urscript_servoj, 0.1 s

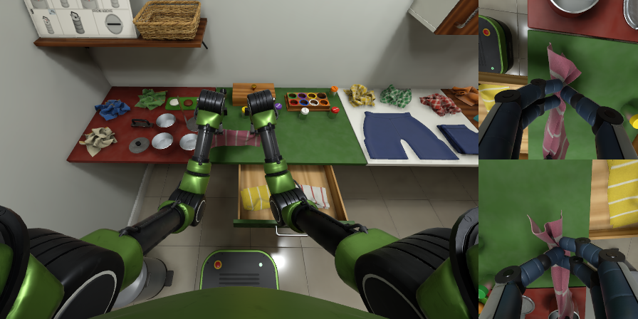R joints -17 28 97 -11 -85 -166, 650 -66 949, 3 0 -100, -100 0 -3, 0, tips 0 -2 141, 12 10 145, -12 2 144. L joints -15 28 99 -11 -86 -167, 650 91 950, 3 0 -100, 100 1 3, 0, tips 0 11 147, 12 -3 142, -12 -4 142. Torso joints 573. Base. Head 0 57. Camera 105 0 1565, 54 0 -84, 0 -100 0
servoj([-0.3052, 0.4951, 1.6973, -0.1998, -1.4847, -2.8949]) # right
rq_move(255) # right
set_thumb([0.000, -0.002, 0.141]) # right
set_index([0.012, 0.010, 0.145]) # right
set_middle([-0.012, 0.002, 0.144]) # right
servoj([-0.2631, 0.4820, 1.7227, -0.1865, -1.4939, -2.9196]) # left
rq_move(255) # left
set_thumb([0.000, 0.011, 0.147]) # left
set_index([0.012, -0.003, 0.142]) # left
set_middle([-0.012, -0.004, 0.142]) # left
set_torso([0.573])
set_base([0.000, 0.000, 0.0000])
set_head([0.0014, 1.0020])

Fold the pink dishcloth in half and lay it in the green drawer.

servoj([-0.3198, 0.3997, 1.8533, -0.2168, -1.5138, -2.8956]) # right
set_thumb([0.000, 0.012, 0.133]) # right
set_index([0.012, -0.006, 0.138]) # right
set_middle([-0.012, -0.011, 0.138]) # right
servoj([-0.2964, 0.3942, 1.8618, -0.2095, -1.5154, -2.9098]) # left
set_thumb([0.000, 0.005, 0.144]) # left
set_index([0.012, 0.001, 0.140]) # left
set_middle([-0.012, 0.000, 0.140]) # left
set_base([0.000, 0.000, 0.0003])
